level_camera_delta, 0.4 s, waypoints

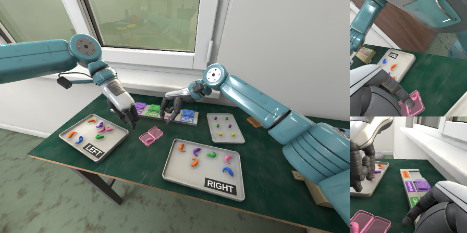R -35 316 333, -39 82 -42, -73 0 69, 6, tips 15 32 124, 15 62 126, 6 44 74. L -154 291 286, 0 100 0, -83 0 56, 14, tips 14 -27 124, 15 -67 127, 6 -44 74. Base. Camera 357, 0 68 74, 100 0 0

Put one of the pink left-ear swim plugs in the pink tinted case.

R500501500500500500499t500500500i500500500m500500500 L450499511500557501499t500499500i500501498m500500500 B500500500
